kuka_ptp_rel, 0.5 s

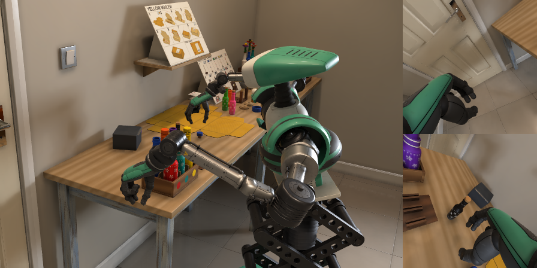R joints 88 125 -74 126 104 -49 -8, 375 -460 132, 0 1 -100, 99 15 0, 46, tips 15 16 125, 24 77 125, 6 77 125, -10 40 66, -22 39 59. L joints 68 77 -33 101 87 -75 -2, 552 379 192, 0 0 -100, -93 36 0, 13, tips 15 -33 124, 24 -61 125, 6 -61 125, -10 -40 66, -21 -40 59. Torso joints 150. Base. Camera 432 1471 822, -4 -93 -36, -100 2 5

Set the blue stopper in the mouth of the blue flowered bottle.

R: PTP_REL {A1 1.91, A2 -2.83, A3 -12.79, A4 -16.96, A5 7.63, A6 5.33, A7 -19.80}
L: PTP_REL {A1 -0.05, A2 0.06, A3 0.01, A4 -0.01, A5 0.07, A6 0.06, A7 -0.05}
